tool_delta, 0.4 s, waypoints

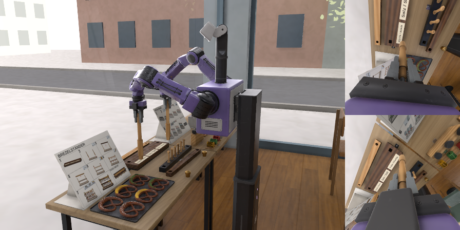R -43 480 2160, 1 100 0, 93 -1 36, 22. L -210 481 1794, 1 100 0, 91 -1 -42, 22. Base. Camera 792, 0 24 97, 100 1 0

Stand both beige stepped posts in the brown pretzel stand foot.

R545435516500501499478 L486422516502501500478 B499500500
